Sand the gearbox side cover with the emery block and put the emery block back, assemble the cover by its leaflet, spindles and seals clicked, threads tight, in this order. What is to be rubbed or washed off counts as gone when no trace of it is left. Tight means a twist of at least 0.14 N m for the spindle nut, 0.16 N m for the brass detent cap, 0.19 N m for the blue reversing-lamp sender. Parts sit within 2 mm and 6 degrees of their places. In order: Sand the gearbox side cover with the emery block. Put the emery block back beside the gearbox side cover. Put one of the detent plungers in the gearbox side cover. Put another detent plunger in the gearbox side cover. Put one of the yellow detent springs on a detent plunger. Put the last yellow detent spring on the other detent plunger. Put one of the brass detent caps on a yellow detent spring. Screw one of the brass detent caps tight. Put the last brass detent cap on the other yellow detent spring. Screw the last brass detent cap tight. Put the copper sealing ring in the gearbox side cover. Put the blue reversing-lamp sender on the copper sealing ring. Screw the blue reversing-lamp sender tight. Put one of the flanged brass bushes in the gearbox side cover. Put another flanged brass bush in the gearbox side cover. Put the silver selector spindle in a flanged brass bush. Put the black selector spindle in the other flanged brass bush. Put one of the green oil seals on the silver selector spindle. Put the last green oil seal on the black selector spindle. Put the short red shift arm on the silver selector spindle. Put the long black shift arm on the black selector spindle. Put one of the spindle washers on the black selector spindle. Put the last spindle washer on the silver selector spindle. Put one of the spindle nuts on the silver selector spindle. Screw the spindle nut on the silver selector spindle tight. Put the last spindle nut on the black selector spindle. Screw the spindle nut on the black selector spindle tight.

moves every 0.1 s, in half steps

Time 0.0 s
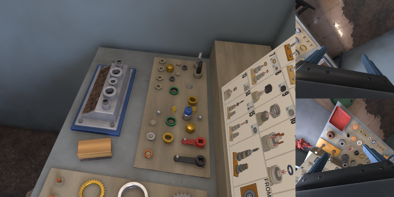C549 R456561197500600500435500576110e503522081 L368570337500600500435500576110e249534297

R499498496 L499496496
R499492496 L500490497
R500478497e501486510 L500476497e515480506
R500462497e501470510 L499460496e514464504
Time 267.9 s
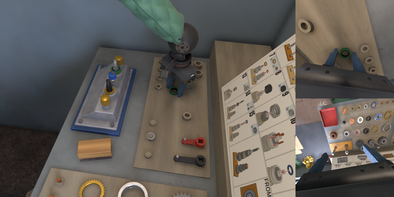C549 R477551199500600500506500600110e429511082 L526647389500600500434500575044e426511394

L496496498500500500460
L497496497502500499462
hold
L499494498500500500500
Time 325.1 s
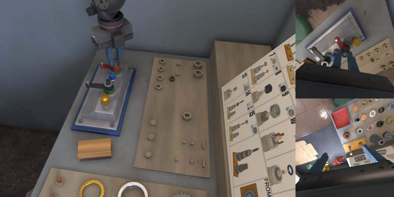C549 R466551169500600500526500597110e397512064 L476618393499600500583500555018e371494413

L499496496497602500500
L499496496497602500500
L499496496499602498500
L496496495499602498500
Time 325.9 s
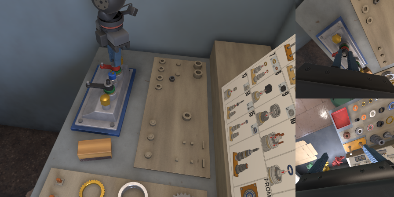C549 R466551168500600500526500597110e397512064 L476619393499600501551501414018e368501416

L497496497499560498500
L497496497497522500500
hold
hold
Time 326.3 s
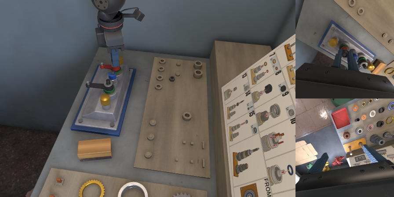C549 R466551168500600500526500597110e397512064 L476619393500600501526501403018e367502416

L497496497500500500510
L497496497500500500509
hold
hold
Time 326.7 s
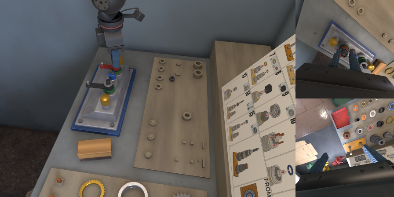C549 R467551168500600500526500597110e397512064 L476619392499600501526501403027e367502416

L497494500499496498500
L497494500499484498500
L496492498500466500500
L497492497500436500500
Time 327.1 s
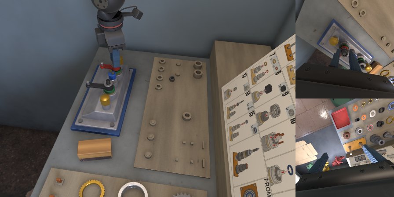C549 R466551168500600500526500597110e397512064 L476618392500600500538500408027e367502416

L499494498500410500500e520496496
L497496500500400500500
L497498500500398500500
L497496500500396500500
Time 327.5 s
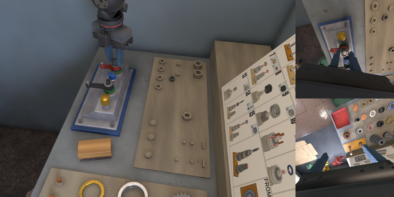C549 R467551168500600500526500597110e397512064 L476618392500600500589500455027e368499415

L497496500500394500500
L497496497500398500500
L497496497500396500500
L497496500500396500500
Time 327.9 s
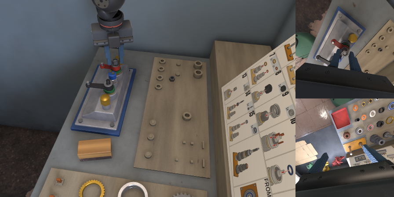C549 R466551168500600500526500597110e397512064 L476618392500600500595500532027e370495413

L497496500500394500500e524488491
L499496498500396500500
L496496498500396500500
L496496498500394500500
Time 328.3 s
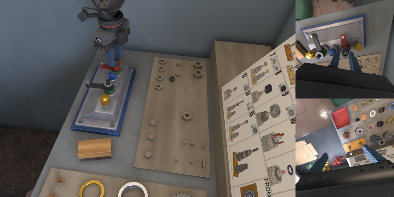C549 R467551168500600500526500597110e397512064 L476618392500600499544501590027e372491411

L499496498500396500500
L497496500500396500500e528484487
L497496500500396500500
L499496498500398500500
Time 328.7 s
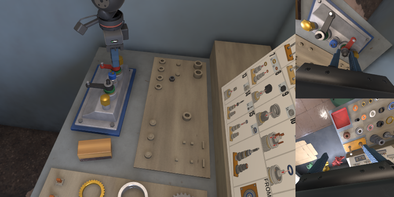C549 R466551168500600500526500597110e397512064 L476618392500600500467500595027e376485408

L499496498502398499500e533478483
L496496498500394500500
L496496498500396500500e538476476
L497496500500396500500
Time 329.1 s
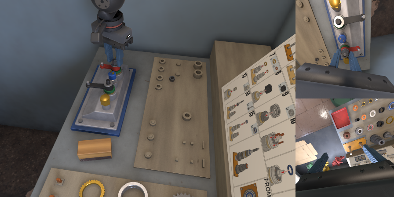C549 R466551168500600500526500597110e397512064 L476618392500600500410500545027e382478403

L497494500500396500500e544470468
L499494498502398499500
L497496497502396499500
L496496498499396498500e553470458
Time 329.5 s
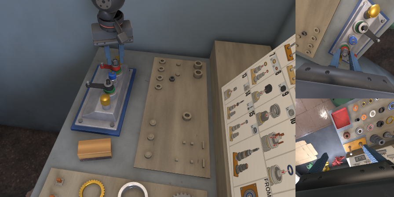C549 R467551168500600500526500597110e397512064 L476618392500600501405500468027e390469394

L497496500499402498500
L497496500500442500500
L497496500500480500500
hold
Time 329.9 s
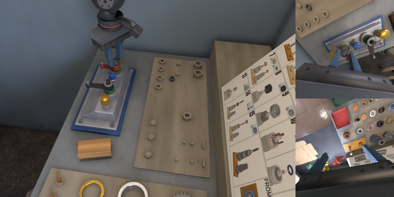C549 R467551168500600500526500597110e397512064 L476618392500600500430500429027e396464388

hold
L497496497500502500473
hold
L499496498
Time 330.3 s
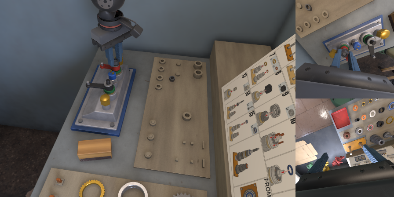C549 R466551168500600500526500597110e397512064 L476618393500600500430500429018e396464388

hold
L496496498502502499500
L496498498502516499500
L497500500500534500500
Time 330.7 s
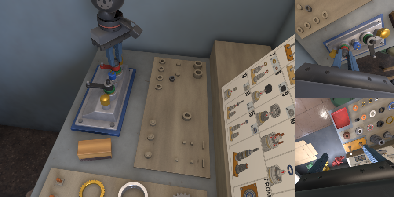C549 R466551168500600500526500597110e397512064 L476618392500600501428501430018e395464388

L497500500498564501500
L497500500500590500500e470550548
L497500500500604500500
L497500500500604500500e472554544
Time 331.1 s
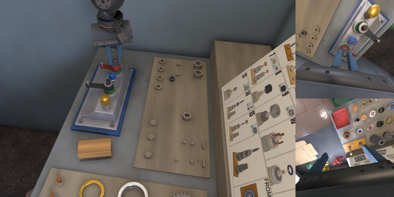C549 R466551169500600500526500597110e397511064 L476618392500600500403500477018e387472397

L499500498500604500500
L499500498500606500500e481550537
L499500498500608500500
L499500498499604498500
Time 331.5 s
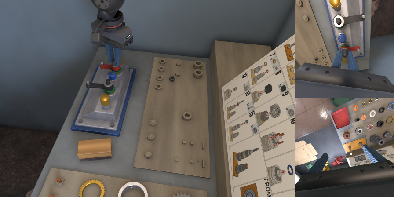C549 R467551168500600500526500597110e397511064 L476618393500600500420499560018e380480404

L499500498499606498500e485548528
L500500497499606498500
L500500497499606498500
L500500497499604498500
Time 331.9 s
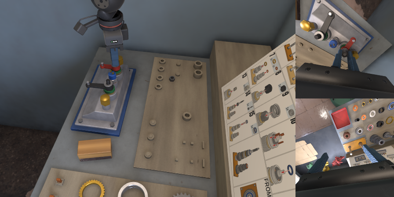C549 R466551168500600500526500597110e397512064 L476618393500600500486500599018e375487409

L499500496499608498500e499538517
L499498496499606498500
L499498496499606498500
L499498496499604498500
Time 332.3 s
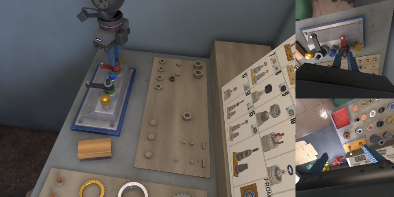C549 R467551168500600500526500597110e397512064 L476618393500600500561500580018e372492412

L499498496500608500500
L499498496498608501500
L499498496497604500500
L498498494497606500500
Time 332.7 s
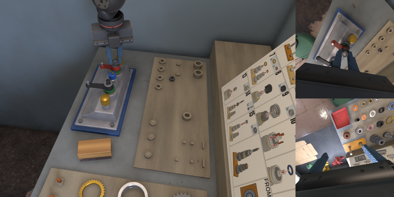C549 R466551168500600500526500597110e397512064 L476618393499600500598501522018e370497414

L498498494499606498500
L498498494499608498500
L497498497497606500500e506524508
L497498497498604501500
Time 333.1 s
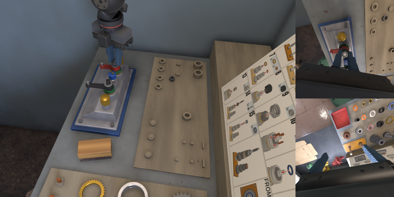C549 R466551168500600500526500597110e397512064 L476618393500600501585501447018e368500415

L496498495500608500500
L496498495500598500500
L497498497497564500500
hold
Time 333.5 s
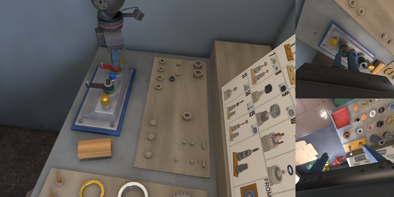C549 R467551168500600500526500597110e397512064 L476618393500600501527501404018e367502416

hold
hold
L497498497500500500510
L497498497500500500509
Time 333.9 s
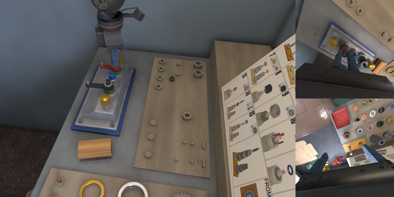C549 R466551168500600500526500597110e397512064 L476618393500600501524501403018e367502416

hold
hold
L499496498498498501500
L497494500500484500500
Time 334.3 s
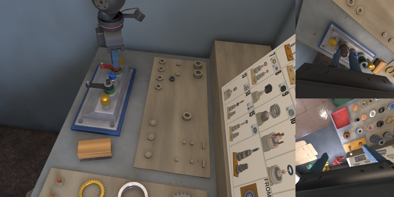C549 R466551168500600500526500597110e397512064 L476619392499600500526500403027e367502416

L496494498500466500500
L497494497500438500500
L499496498500410500500
L497496500500400500500
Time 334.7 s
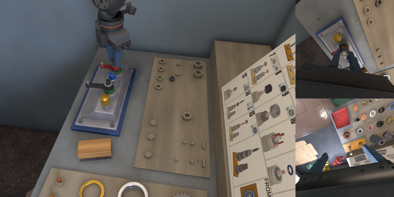C549 R466551168500600500526500597110e397512064 L476618392499600500571500430027e368501416

L497496500500398500500
L497496500502394499500
L496496498502396499500
L497496497500398500500e519492495
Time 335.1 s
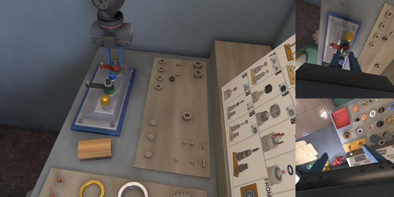C549 R467551168500600500526500597110e397512064 L476618392500600500600500492027e369498414

L499496498500398500500
L497496500500398500500
L497496500500396500500
L497496500500396500500
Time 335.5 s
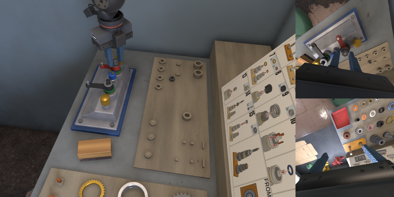C549 R467551168500600500526500597110e397512064 L476618392500600500571501571027e371494413

L497496500500396500500e524488491
L499496498500396500500
L497496497500396500500
L496496498500396500500
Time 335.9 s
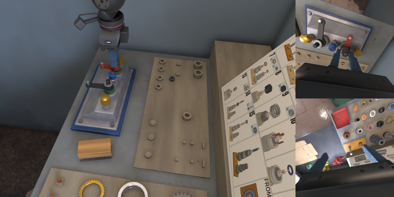C549 R467551168500600500526500597110e397512064 L476618392500600500509500600027e374489410

L497496500502398499500
L499496498502396499500e530480486
L497496497500396500500
L497496500499398498500e533478480
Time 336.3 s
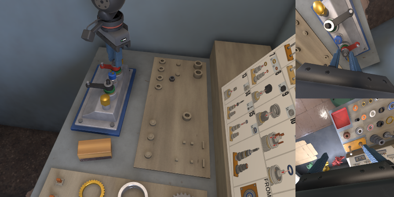C549 R467551168500600500526500597110e397511064 L476618392500600500430500571027e378483406

L497496500499396498500
L497496500500394500500
L497496500500396500500e542472472
L496496498500398500500
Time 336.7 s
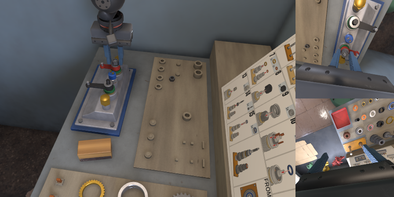C549 R466551168500600500526500597110e397512064 L476618393500600500400500510027e384475400

L497494497500396500500
L499496498500396500500e553468461
L497496500502402499500
L497496500502438499500
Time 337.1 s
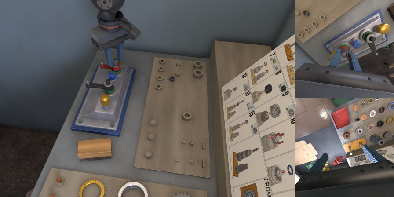C549 R467551168500600500526500597110e397511064 L476618392500600501425500434027e393466391

hold
hold
hold
L497496500500500500500
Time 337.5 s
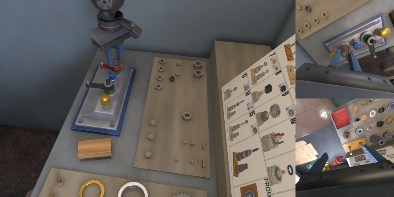C549 R466551169500600500526500597110e397511064 L476618393500600500427500431027e394465390

hold
L497496497500500500473
hold
hold
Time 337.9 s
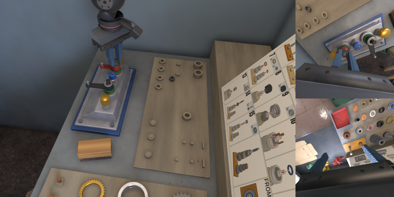C549 R467551168500600500526500597110e397511064 L476618392500600500428500431018e394465390

hold
L496498498500508500500
L496500498500524500500
L497500500500550500500
L497500500500578500500
